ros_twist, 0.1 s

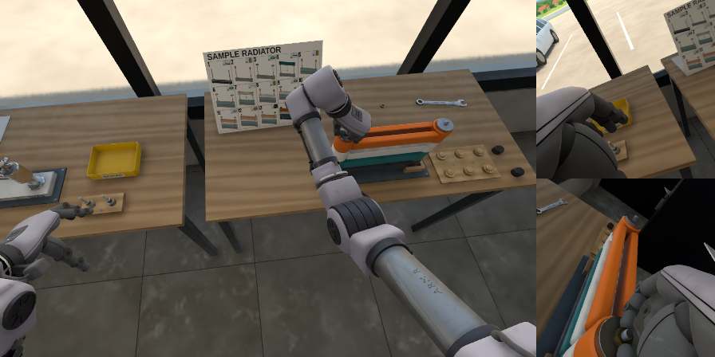R 578 -376 239, 0 -1 -100, -41 -91 1, 7, tips 14 31 108, 22 60 110, 5 45 63, -12 42 56, -28 39 51. L 450 311 336, 0 -20 -98, -100 0 0, 96, tips 15 12 123, 26 -105 124, 5 -106 125, -16 -106 122, -40 -102 103. Base. Head -17 64. Camera 219 -18 874, 42 -13 -90, -30 -96 0

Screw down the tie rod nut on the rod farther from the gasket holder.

right_twist: {linear: {x: 0.000, y: 0.000, z: 0.000}, angular: {x: 0.00, y: 0.00, z: 0.00}}
right_gripper: {position: 0.008}
right_thumb: {thumb_x: 0.003, thumb_y: -0.013, thumb_z: 0.001}
right_index: {index_x: 0.001, index_y: 0.009, index_z: 0.003}
right_middle: {middle_x: 0.000, middle_y: 0.000, middle_z: 0.000}
right_ring: {ring_x: 0.000, ring_y: 0.000, ring_z: 0.000}
right_little: {little_x: 0.000, little_y: 0.000, little_z: 0.000}
left_twist: {linear: {x: 0.000, y: 0.000, z: 0.000}, angular: {x: 0.00, y: 0.00, z: 0.00}}
left_gripper: {position: 0.096}
left_thumb: {thumb_x: 0.000, thumb_y: 0.000, thumb_z: 0.000}
left_index: {index_x: 0.000, index_y: 0.000, index_z: 0.000}
left_middle: {middle_x: 0.000, middle_y: 0.000, middle_z: 0.000}
left_ring: {ring_x: 0.000, ring_y: 0.000, ring_z: 0.000}
left_little: {little_x: 0.000, little_y: 0.000, little_z: 0.000}
cmd_vel: {linear: {x: 0.000, y: 0.000}, angular: {z: 0.00}}
head: {pan: 0.00, tilt: 0.00}
